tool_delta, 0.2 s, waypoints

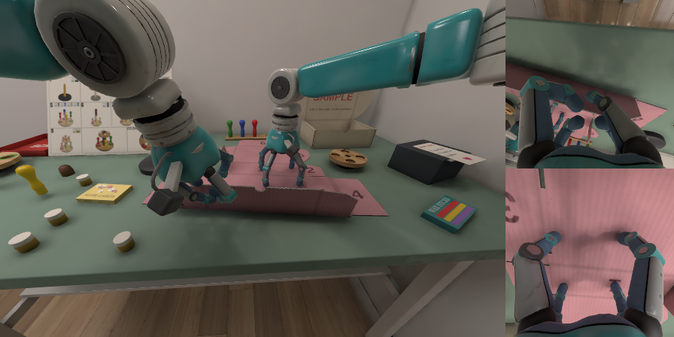R 73 241 390, -1 100 0, -74 0 67, 105, tips 0 -59 123, 58 0 123, 0 59 123, -62 0 122. L -70 184 224, 19 95 24, -58 30 -76, 6, tips 0 0 124, 19 0 91, 0 -20 91, -19 0 91. Base. Head -3 30. Camera 1105, 0 50 87, 100 0 0

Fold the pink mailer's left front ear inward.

R501496509500501499467t500518500i477500500m500475500r528500500 L497500501500501504501t500500500i500500500m500500500r500500500 B500500500
